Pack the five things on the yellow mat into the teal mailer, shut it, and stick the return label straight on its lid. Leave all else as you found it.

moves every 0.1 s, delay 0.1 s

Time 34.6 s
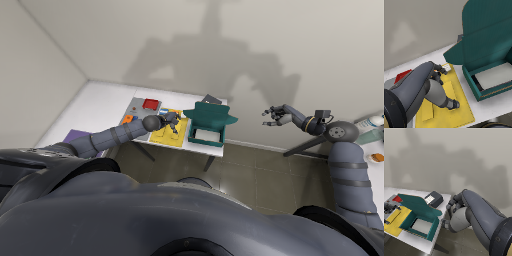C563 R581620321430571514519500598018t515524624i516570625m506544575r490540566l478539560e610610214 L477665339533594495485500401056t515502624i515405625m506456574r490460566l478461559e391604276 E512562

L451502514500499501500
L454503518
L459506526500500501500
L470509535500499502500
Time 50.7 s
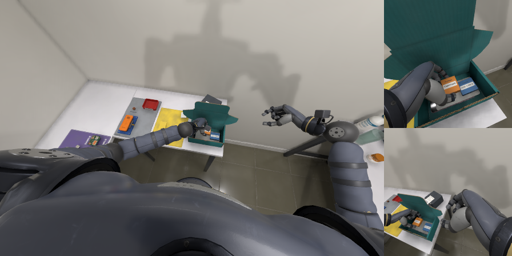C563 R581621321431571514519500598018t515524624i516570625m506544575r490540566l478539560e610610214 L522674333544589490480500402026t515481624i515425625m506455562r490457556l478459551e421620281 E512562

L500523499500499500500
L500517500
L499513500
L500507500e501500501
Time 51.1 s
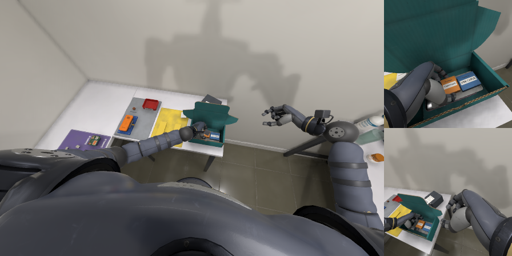C563 R581621321431571514519500598018t515524624i516570625m506544575r490540566l478539560e609610214 L522684333544589491480500402026t515481624i515425625m506455562r490457556l478459551e424623278 E512562

L500502500
hold
hold
Lt502491499i501509499
Lt500496500i500504500
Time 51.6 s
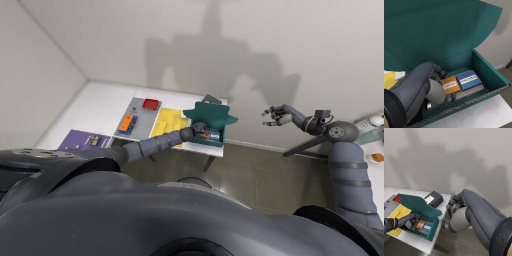C563 R581620321431571514519500598018t515524624i516570625m506544575r490540566l478539560e610610214 L522685333544589491480500402026t515481624i515425625m506455562r490457556l478459551e425623279 E512562

Lt500501500i500499500
Lt499502500i500498500
Lt500503500i500497500
Lt500504500i500496500
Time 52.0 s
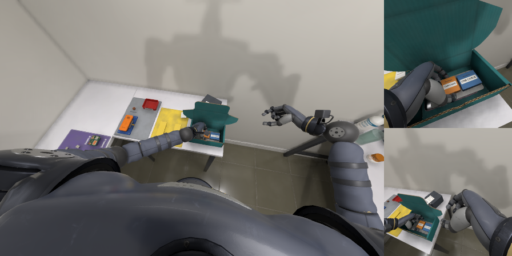C563 R581620321431571514519500598018t515524624i516570625m506544575r490540566l478539560e610610214 L522685333544589491480500402029t515483624i515423625m506455562r490457556l478459551e425623279 E512562

Lt500507500i500493500m500501504r500502504l500500502
Li500495500m500501506r500501503l500501503
Li500497500m500500506r500502507l501502506
Lm500500506r500500504
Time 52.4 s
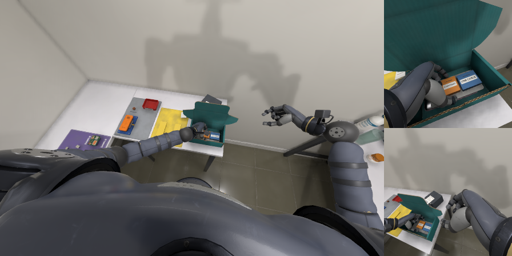C563 R581620321431571514519500598018t515524624i516570625m506544575r490540566l478539560e610610214 L522685333544589491480500402038t514489624i515417625m506456567r490458559l478459553e425623279 E512562

Lm500500506r500500504l500500503
L499492500r500500502l500500502
L498483500r500500502l500500502
L494472500
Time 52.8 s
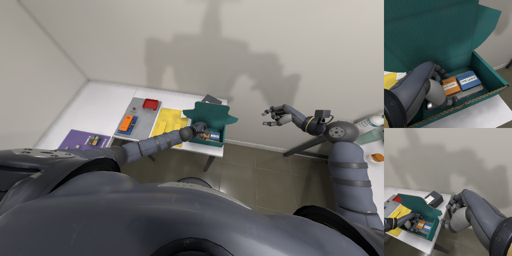C563 R581620321431571514519500598018t515524624i516570625m506544575r490540566l478539560e610610214 L521683333544589491480500402039t515490624i515416625m506456574r490459564l478460558e424622279 E512562

L488463500500500499500r500501501
L474465501500499496500r500501501e466485502
L458475501499498493500e454481495
L448486502498497490500e449477488
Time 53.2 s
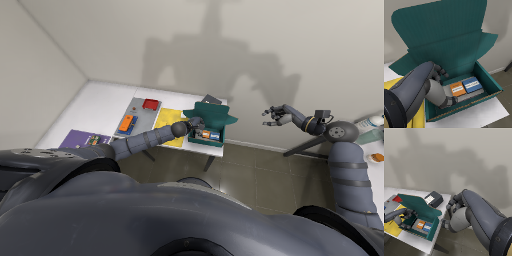C563 R581621321430571514519500598018t515524624i516570625m506544575r490540566l478539560e609610214 L513669333548587492482501402039t515490624i515416625m506456574r490459565l478461559e414619280 E512562

L445492503498496489500e450473486
L445496507499497491500
L447500512499498492500
L451505519499498493500
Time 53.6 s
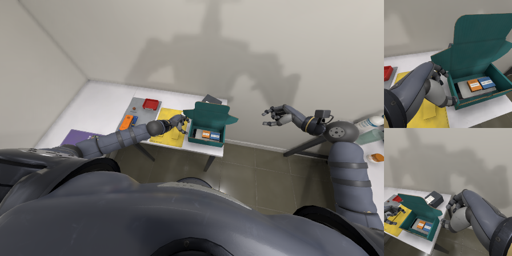C563 R581620321431571514519500598018t515524624i516570625m506544575r490540566l478539560e610610214 L490665336560580492486501401039t515490624i515416625m506456574r490460566l478461559e394607275 E512562

L456508527499498494500
L476511537499498495500
L499513545499498496500
L515514547499499497500
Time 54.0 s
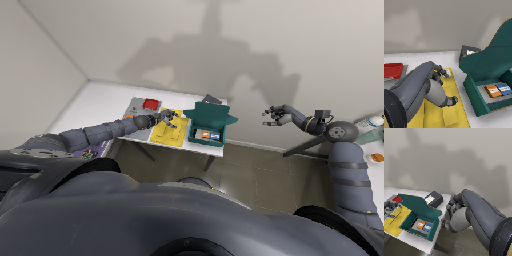C563 R581620321431571514519500598018t515524624i516570625m506544575r490540566l478539560e610610214 L476669349567574493489500401039t514490624i515416625m506456574r490460566l478461559e387597280 E512562

L521514545500499498500
L518510535500499498500
L512506523500499499500
L506503513
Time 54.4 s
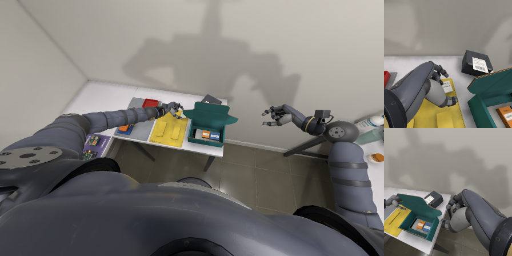C563 R581621321431571514519500598018t515524624i516570625m506544575r490540566l478539560e609610213 L483674366570571493491500400039t515490624i515416625m506456574r490460566l478461559e399596298 E512562

L503502505
L501501502
hold
hold
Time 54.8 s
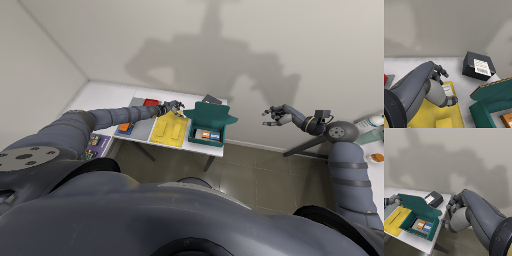C563 R581620321431571514519500598018t515524624i516570625m506544575r490540566l478539560e610610214 L485675369570571494491500400039t515490624i515416625m506456574r490460566l478461559e403596302 E512562

hold
L500509502t501501500i500498500
L501519505
L501522506i500499500
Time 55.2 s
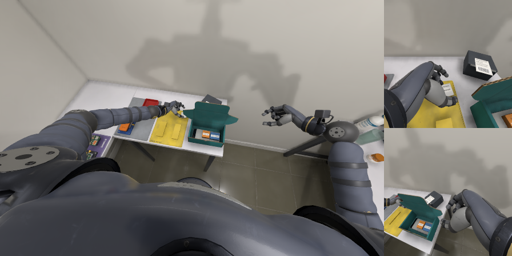C563 R581620321431571514519500598018t515524624i516570625m506544575r490540566l478539560e610610214 L485677370570571494491500400040t515491624i515415625m506456574r490460566l478461559e405596302 E512562

L501522505t500501500
L500521502
L500517500
L500510500
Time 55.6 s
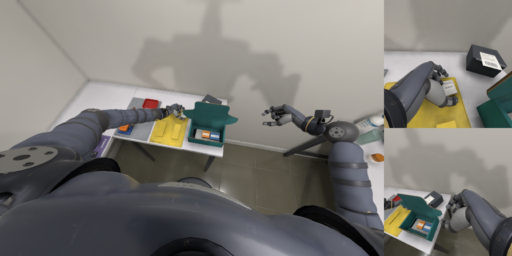C563 R581621321431571514519500598018t515524624i516570625m506544575r490540566l478539560e610610213 L485687371570571494491500400041t515492624i515415625m506456574r490460566l478461559e413599305 E512562

hold
L500500500
hold
Lt500496500i500504500
Lt500489500i500512500
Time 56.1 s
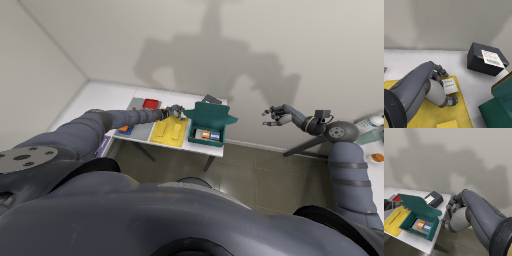C563 R581620321431571514519500598018t515524624i516570625m506544575r490540566l478539560e610610214 L486688371570571494491500400041t515492624i515415625m506456574r490460566l478461559e415600305 E512562

Lt500489500i500512500
Lt500490500i500505500
Lt500498500i500504500
Lt500500499i500504499
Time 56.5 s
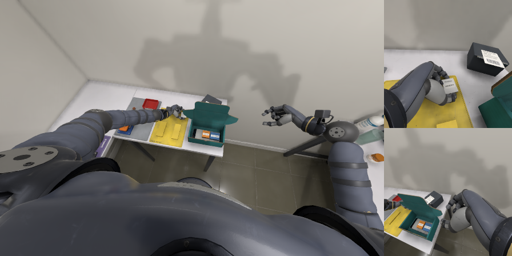C563 R581620321431571514519500598018t515524624i516570625m506544575r490540566l478539560e610610214 L486688371570571494491500400026t515481625i515425626m506456574r490460566l478461559e415600305 E512562

Lt500497499i501509499m500500498r500500498l501500499
Lt500491498i501512498m500500497r500500497l501500497
L500499500t501490498i501510498m500500497
L500492500t501487498i501511498m500500497r500500497l501500497
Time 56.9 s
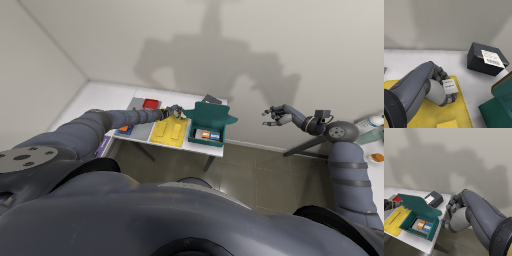C563 R581620321431571514519500598018t515524624i516570625m506544575r490540566l478539560e610610214 L485688371570571494491500400025t515483624i515428625m506456572r490460563l479461557e415600305 E512562

L498484499m500500497r500500497
L494478498m500500497l500500498
L489475496500501499500m500500497r500500497l500500498
L483470488500502499500
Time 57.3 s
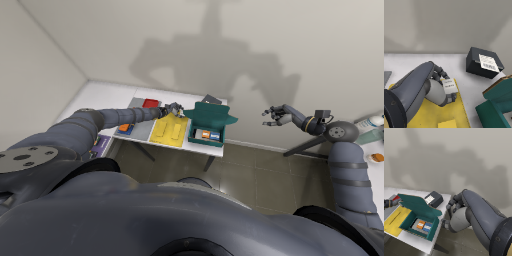C563 R581620321430571514519500598018t515524624i516570625m506544575r490540566l478539560e610610214 L484681371570571494491500400025t515482624i515428625m507456568r490460560l479460554e409597304 E512562

L479468478500503500500m500500497r500499497l500499498
L482474464500503500500
L488482453m500500497l500499498
L496486449500503499500m500499498r499499499l500499499
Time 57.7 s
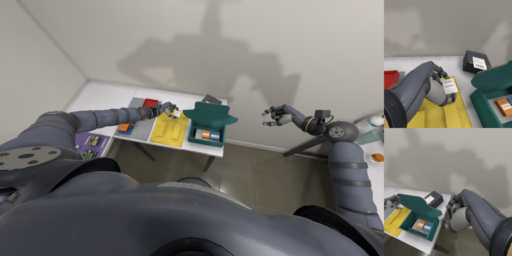C563 R581620321430571514519500598018t515524624i516570625m506544575r490540566l478539560e610610213 L476669359570571491488500401025t515482624i515428625m507456565r490459557l479460552e393590297 E512562

L504487451500503499500
L521490460499503500500e494515470
L537494470499503500500r500498499e508523481
L548496481e521530490
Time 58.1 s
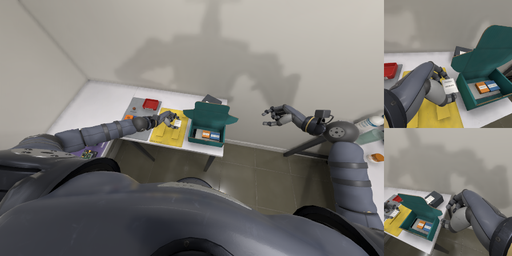C563 R581620321431571514519500598018t515524624i516570625m506544575r490540566l478539560e610610214 L481664340569571488484500401025t515482624i515428625m507455563r490458557l478459551e385595279 E512562

L551499487500502500500
L552501490
L553502492
L553504493500501500500
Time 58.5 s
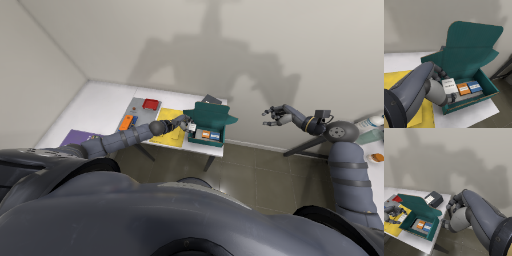C563 R581620321431571514519500598018t515524624i516570625m506544575r490540566l478539560e610610214 L503664334569571487481500402025t515482624i515428625m507455563r490457556l478459551e396609276 E512562

L552506494
L551506495
L548506496e542518501
L538504497
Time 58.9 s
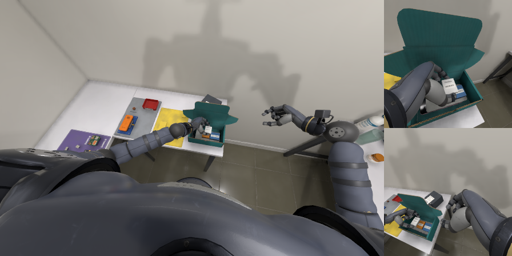C563 R581620321431571514519500598018t515524624i516570625m506544575r490540566l478539560e610610214 L526666331569571486480500402025t515482624i515428625m507455563r490457556l478459551e415621275 E512562

L525503497
L512501498
hold
L500500500
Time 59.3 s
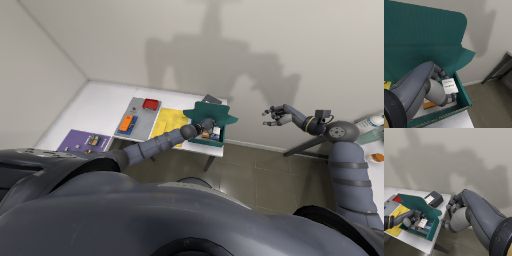C563 R581620321430571514519500598018t515524624i516570625m506544575r490540566l478539560e610610214 L535667330569571486480500402025t515482624i515428625m507455563r490457556l478459551e426624275 E512562

hold
L500501500
L500510500
L500521500
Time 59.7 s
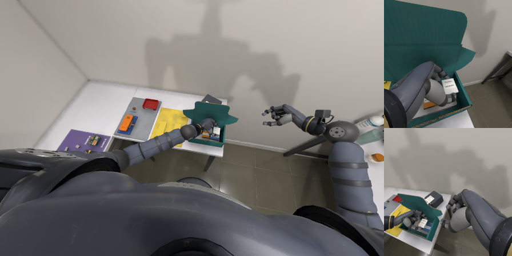C563 R581620321431571514519500598018t515524624i516570625m506544575r490540566l478539560e610610214 L536668330569571486480500402025t515482624i515428625m507455563r490457556l478459551e426624275 E512562

L500527500
L499528500
L499523500
L500516499
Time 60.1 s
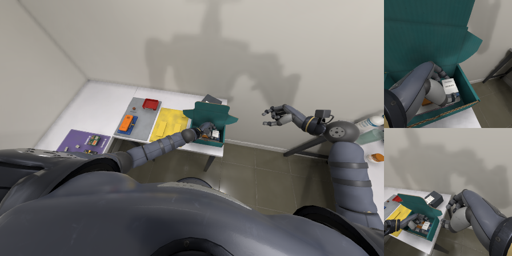C563 R581620321431571514519500598018t515524624i516570625m506544575r490540566l478539560e610610214 L536679330569571486480500402025t515482624i515428625m507455563r490457556l478459551e430626274 E512562

L500508499
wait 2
Lt501491499i501509498
L500500500t500497500i500503500
Lt500501500i500499500
Lt500502500i500498500
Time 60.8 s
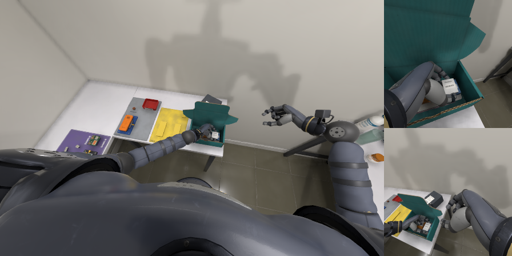C563 R581620321431571514519500598018t515524624i516570625m506544575r490540566l478539560e610610214 L536682330569571486480500402026t515482624i515428625m507455563r490457556l478459551e431626273 E512562

Lt500503500i500497500
Lt500504500i500496500
Lt500506500i500491500m500501505r500502503l500501502
Lt500504500i500493500m500501506r500501503l500502505
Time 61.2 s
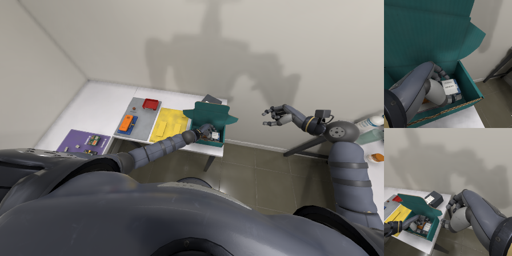C563 R581620321431571514519500598018t515524624i516570625m506544575r490540566l478539560e610610214 L536682330569571486480500402031t515486624i515424625m507455563r490457556l478459551e431626273 E512562

Lm500500506r500502506l500501504
Lm500500506r500501503
R499500501 Lm500501505l501500502
R493500505 L500498500r500500502
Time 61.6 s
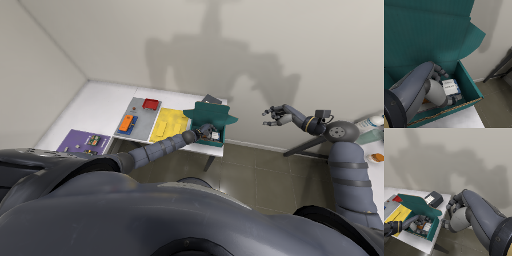C563 R581620321431571514519500598018t515524624i516570625m506544575r490540566l478539560e610610214 L536682330569571486480500402038t515489624i515417625m507456570r490459561l478460556e431626273 E512562

R486501510 L500496500m500500502
R478501516 L499495501r500500502l500500502
R471501521 L499494501r500500502
R466501525 L500493500r500500502
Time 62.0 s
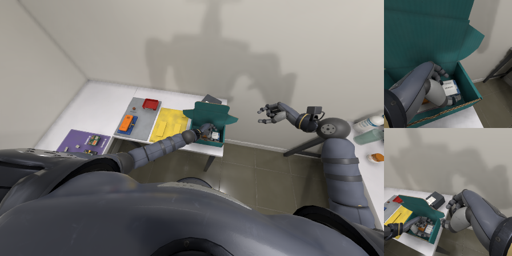C563 R575621325430571514519500598018t515524624i516570625m506544575r490540566l478539560e608612219 L535681330569571486480500402038t515490624i515417625m507456574r490459563l479460558e431626273 E512562

R464502526 L500493499r500500502l501500501
R465502525 L499494499
R468501522 L500494499r500501501
R476501517 L500495499
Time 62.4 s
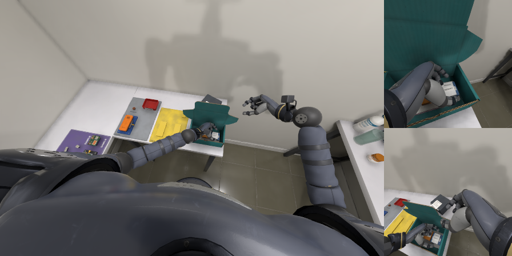C563 R560622336430571513519500598018t515524624i516570625m506544575r490540566l478539560e601617232 L536678330569571486480500402038t515490624i515417625m507456574r490459566l479460559e430626273 E512562

R484501511 L500497499
R492500506 L500498499
R497500502
L500499500
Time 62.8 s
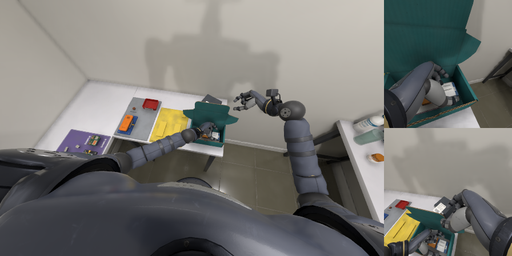C563 R552622342431571513519500598018t515524624i516570625m506544575r490540566l478539560e597619238 L536676329569571486480500402038t515490624i515417625m507456574r490460566l479460559e429626273 E512562

R500500500
hold
hold
R495505501t500502500i499498500 L501500499
R491510502499500500500t500503500i500498500m500500499l500500499 L501501498
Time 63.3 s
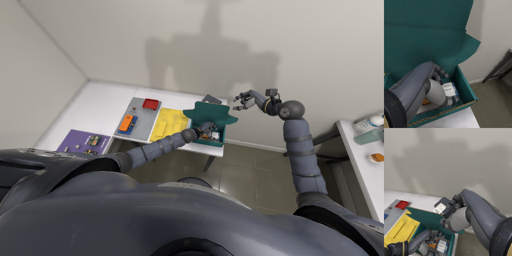C563 R552622342431571514519500598018t515524624i516570625m506544575r490540566l478539560e597619238 L536676329569571486480500402038t515490624i515417625m507456574r490460566l479460559e429626273 E512562

R488513502t501512498i501490498m500500497r500500498l500500498 L501501497
R487514502t500501500i500499500m500500499r500500501l501500500 L501501497
R488514502499500500500t501508498i501492498m500500499r500500499l501500499 L501501497
R490511502t499495501i499504501m500500502r500500501l500500501 L501501497
